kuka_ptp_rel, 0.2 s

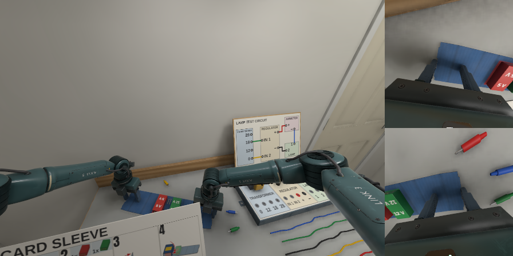R joints 78 30 -109 97 -104 63 -91, 428 -102 14, 1 6 -100, -31 -95 -6, 56. L joints 81 34 -111 70 -84 62 -162, 533 229 14, -2 -6 -100, -30 -95 6, 57. Torso joints 485. Base. Camera 119 -11 592, 88 -10 -47, -11 -99 0

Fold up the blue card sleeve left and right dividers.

R: GRIP(55.8)
L: GRIP(56.4)
